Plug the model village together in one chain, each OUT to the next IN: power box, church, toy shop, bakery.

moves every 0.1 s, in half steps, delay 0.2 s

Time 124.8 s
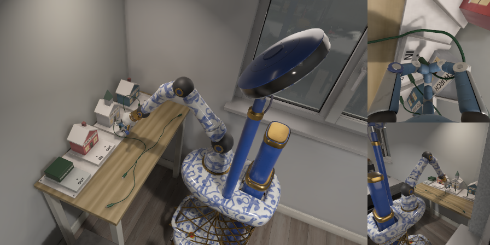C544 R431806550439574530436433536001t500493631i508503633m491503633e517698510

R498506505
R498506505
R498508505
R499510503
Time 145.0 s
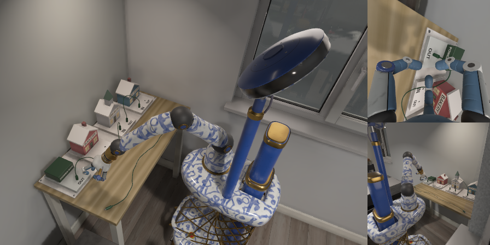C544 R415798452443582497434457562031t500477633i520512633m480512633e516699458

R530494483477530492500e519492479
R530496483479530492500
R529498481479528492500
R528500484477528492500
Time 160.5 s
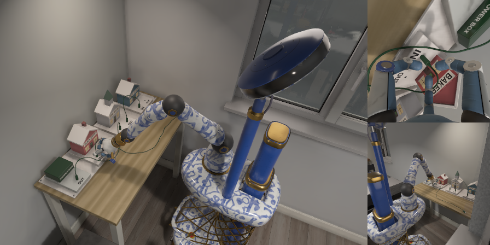C544 R413807497431572510429430512030t500477633i520512632m480512632e510699482

R583470556508486473500
R583476562507484471500
R581482567506486469500
R582486569508486468500
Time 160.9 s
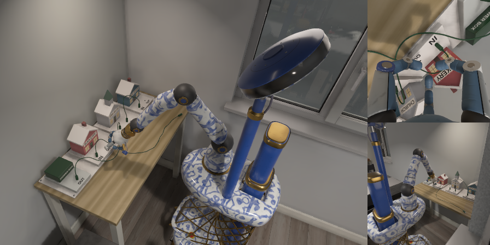C544 R432800508443582508418443500030t500477633i520511633m480512633e523689494

R580490568507484471500
R579492571508484473500
R578496575508486473500
R576498574508486473500
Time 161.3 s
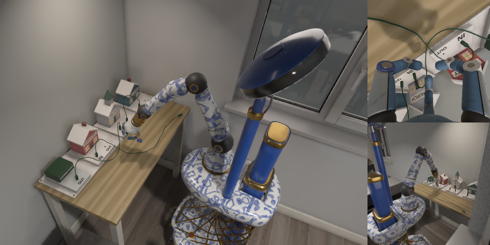C544 R450797522460591508409461487030t500477633i520511633m480512633e534685505

R576500576507486471500
R576500574507486471500
R575502577508486473500
R572504576509486474500
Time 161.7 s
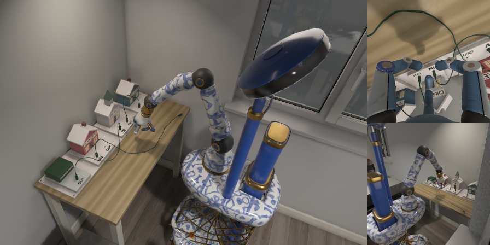C544 R465797536476597510405478477030t500477633i520511633m480512633e540684511

R574506575508488473500
R573508577508488473500
R573510577508486473500
R572512576510486472500
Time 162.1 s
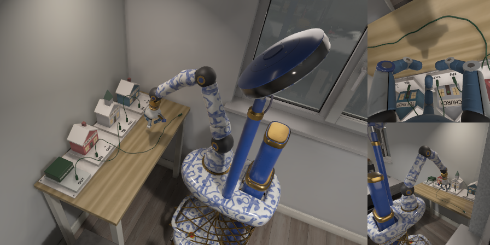C544 R483799555495599514406501465030t500477633i520511633m480512633e542686516

R569514575510486472500
R568518577510486472500
R568522577510484472500
R566526576509484470500
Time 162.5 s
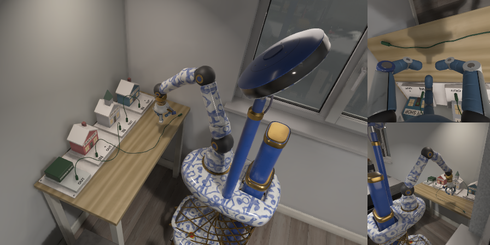C544 R499802572513597520413521456030t500477633i520511633m480512633e541689521

R562530573511484469500
R559536570511484469500
R544536557510484472500
R530534544509486476500
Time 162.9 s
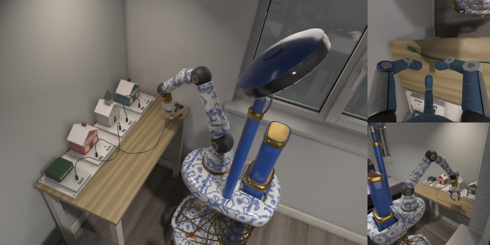C544 R512807586529592528424539448030t500477633i520511633m480512633e536695528

R518530527510490483500
R509524516507492486500
hold
hold
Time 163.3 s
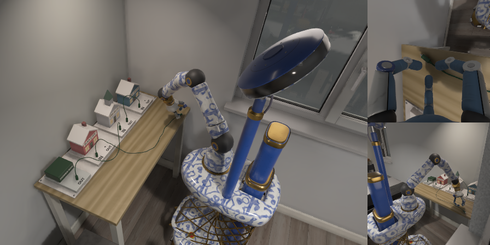C544 R518815595541584536437555444030t500477633i520511633m480512633e530702532

R500500500
hold
R500502500
R502510506
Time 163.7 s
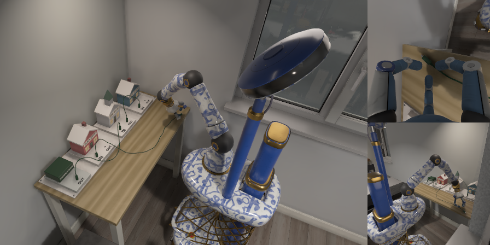C544 R518815595541583537438555444030t500477633i520511633m480512633e529702532

R506520513
R508530518
R508534518500498500500
R505532515
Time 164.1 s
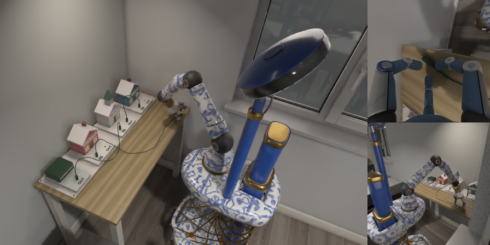C544 R519818597541583537438555444030t500477633i520511633m480512633e528706534

R504526509
R502518506
R501512502
R500506500
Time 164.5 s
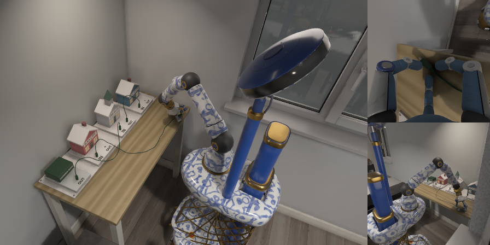C544 R520825600541583537438555444030t500477633i520511633m480512633e527710537

hold
hold
R503506501t500506500i496499501m504499501
R503506503
Rt500506500i496499501m504499501
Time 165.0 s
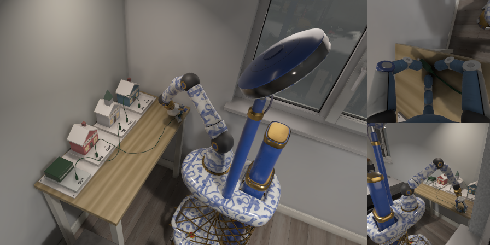C544 R520826600541584537438555444027t500478633i519510632m481510632e527710537

R501506502t500504500i495499500m505499500
Rt500503500i495499500m505499500
R503508501t500498500i495498500m505498500
R502510499i495498500m505498500
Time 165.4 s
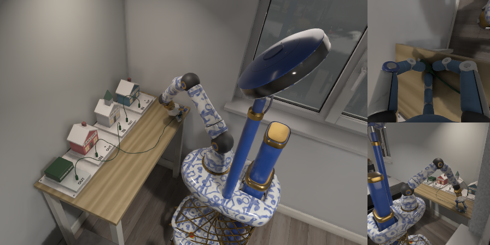C544 R520826600541583537438555444016t500484633i514507633m486508633e527710537

Ri495498500m505498500
Ri495499500m501501500
R503510501t500501500i498501499m502501499
Rt500504498i495499496m506499496
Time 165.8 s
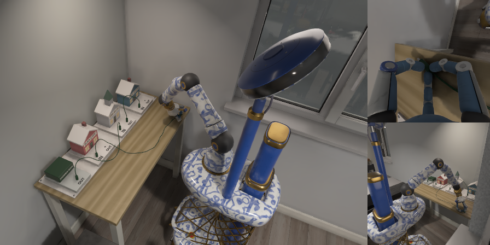C544 R520826600541583537438555444012t500481632i511504633m488505633e526710537

hold
R503500501m505499497
R503488501
R502478499
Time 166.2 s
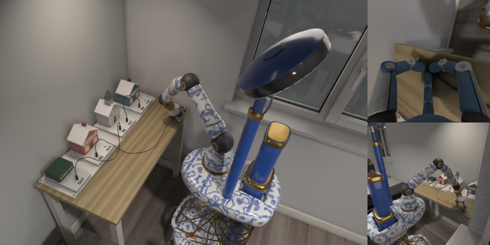C544 R520826600541583537438555444008t500484631i509504631m490504631e527710537

R499470498t500502500i495498498m505498498
R500464500i494498497m506498497
R500464500t500503499i493497496m507497496
R500476500t500504498i492497495m508497495
